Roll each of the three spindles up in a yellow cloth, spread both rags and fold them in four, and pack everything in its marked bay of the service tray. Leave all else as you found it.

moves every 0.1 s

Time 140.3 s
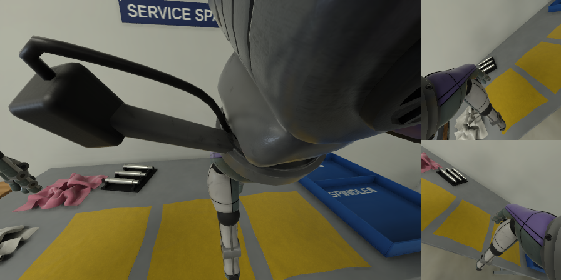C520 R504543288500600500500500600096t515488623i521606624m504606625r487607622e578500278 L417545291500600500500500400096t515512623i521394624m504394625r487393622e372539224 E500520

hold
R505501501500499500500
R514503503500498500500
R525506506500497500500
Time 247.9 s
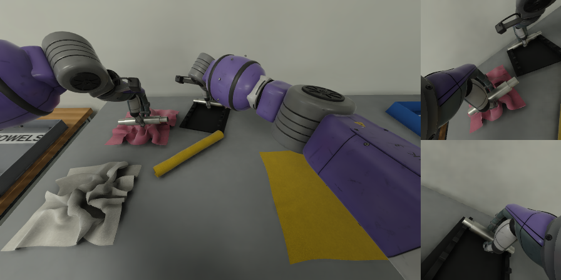C546 R498588388503599513524486596029t515526624i521570625m504569625r487570622e539540299 L447573340500600500501500400019t515470624i521436625m504436626r488436622e388530268 E500546

Rt500504500i500496500m500495500r500495500
Rt500504500i500496500m500495500r500495500
Rt500502500i500496500m500501500r500497500
Rt500499500m500501500r500500499
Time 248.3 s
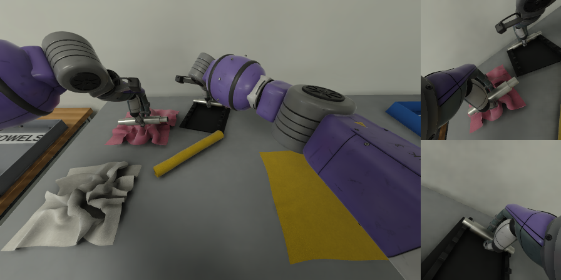C546 R498588388503599513524486596022t515528625i521566625m504566626r487565622e539540299 L447573340500600500501500400019t515470624i521436625m504436626r488436622e388530268 E500546

Rt500507498i500498499m500497499r500498499
Rt502518495i500493498m500493498r500497499
Rt503527490i500487496m501491497
Rt503528489i500486495r501496499
Ri499486495m501491496r501495499
R500500500
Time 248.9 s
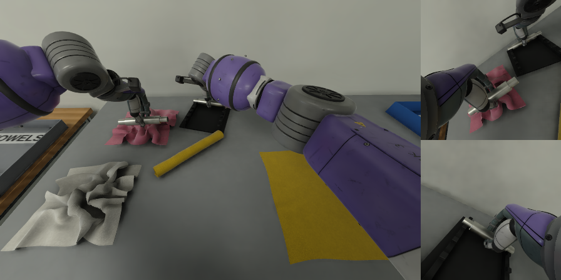C546 R498588388503599513524486596019t515531624i521565625m504565625r488565622e539540299 L447573340500600500501500400019t515470624i521436625m504436626r488436622e388530268 E500546

Lr499501501
Rm500491497
hold
Lm500510495r500504499
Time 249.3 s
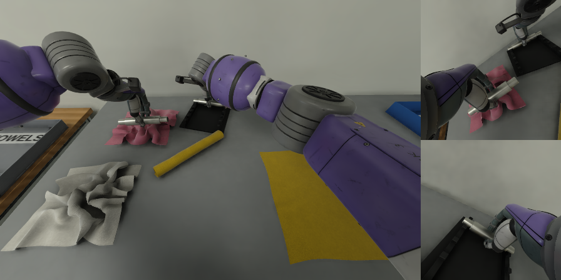C546 R498588388503599513524486596019t515531624i520565625m504565625r488565622e539540299 L447573340500600500501500400019t515470624i521436625m504436626r487435623e388530268 E500546

hold
hold
R500498500
R500496500
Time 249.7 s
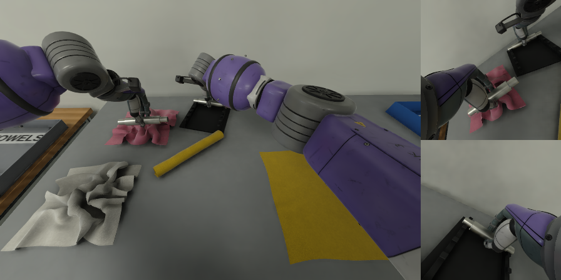C546 R498588388504599513524487596019t515531624i520565625m504565625r488565622e539540299 L447573340500600500501500400019t515470624i521436625m504436625r486436622e388530268 E500546

R500492500
R500488499
R500486499
R500488499
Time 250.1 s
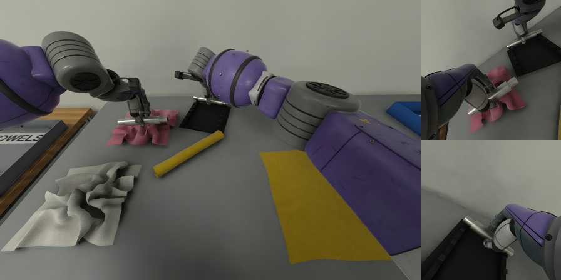C546 R498585388503599513524487596019t517531624i520565625m504564625r488564622e539539299 L447573340500600500501500400019t515470624i521436625m504436625r486436622e388530268 E500546

R500490500
R500491500
hold
R500496499
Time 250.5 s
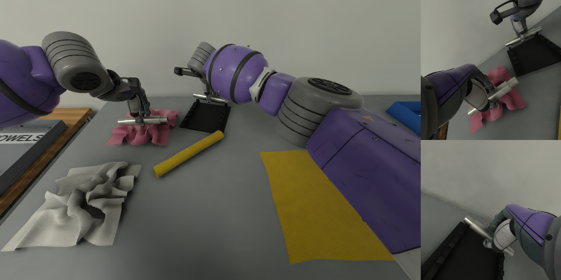C546 R498582388503599513524487596019t517531624i520565625m504564625r488563622e539538299 L447573340500600500501500400019t515470624i521436625m504436625r486436622e388530268 E500546

Rt500527490
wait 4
R500498499
hold
Rt499527489i500485495
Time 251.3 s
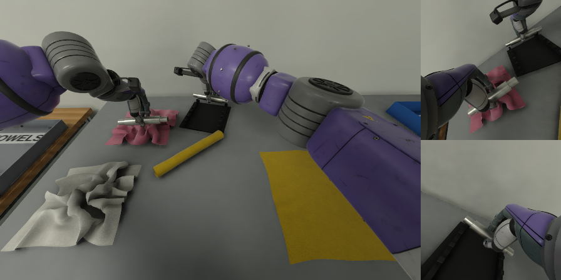C546 R498582388503599513524486596019t517531624i520565625m504564625r488563622e540538299 L447573340500600500501500400019t515470624i521436625m504436625r486436622e388530268 E500546

Lt500472489m500509496r501504499
hold
R501495497
R503490494
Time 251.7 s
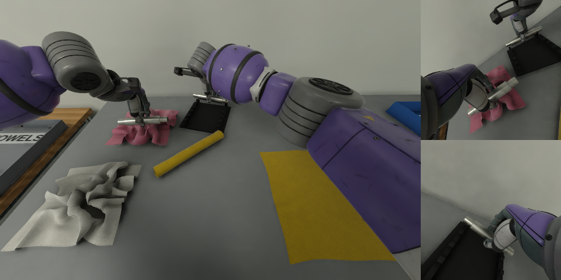C546 R498581387503599513524487596019t516531624i521565625m504564625r488564622e540538299 L447573340500600500501500400019t515470624i521436625m503436625r487437622e388530268 E500546

R507485489
R511482484
R514483480500499500500e534493499
R517487478498497500500e535495498
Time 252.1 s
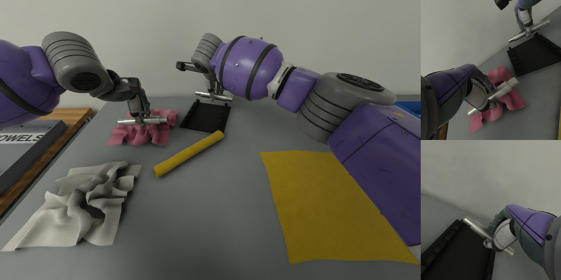C546 R501576383503599514524486596019t516531624i521565625m504564625r488564622e551536300 L447573340500600500501500400019t515470624i521436625m503436625r487437622e388530268 E500546

R519493477497496500500e537497495
R520496476497495500500
R521497475497495500500t498527489
R522498475496495501500
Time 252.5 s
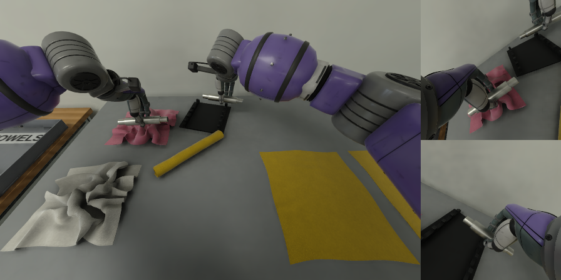C546 R510573372502599511517489598019t516531624i521565625m504564625r488564622e566535297 L447573340500600500501500400019t515470624i521436625m503436625r487437622e388530268 E500546

R522498475496495501500
R521498475497495500500
R520498476497496500500
R521498476497496500500e529498486
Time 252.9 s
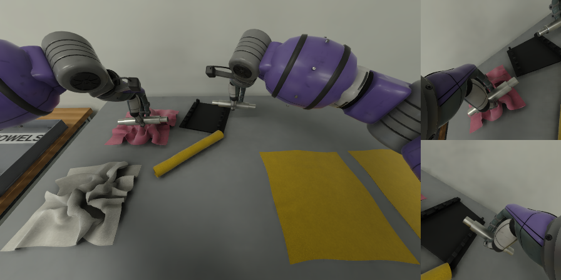C546 R518573363501600508511492599019t515531624i521565625m504564625r488564622e580536292 L447573340500600500501500400019t515470624i521436625m503436625r487437622e388530268 E500546

R521498475497495500500e530497484
R521498475497495501500e529498483
R520498476497495501500e526499483 Lt499473489m501508497
R521497476497495500500e525499482
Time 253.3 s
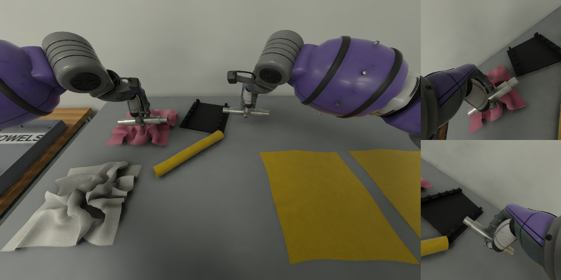C546 R528573351500600503504497600019t515531624i521565625m504564625r488564622e592536285 L447573340500600500501500400019t515470624i521436625m503436625r487437622e388530268 E500546

R518497479497496500500e521498484
R515499483497497500500e516498487
R509498489
R504498495
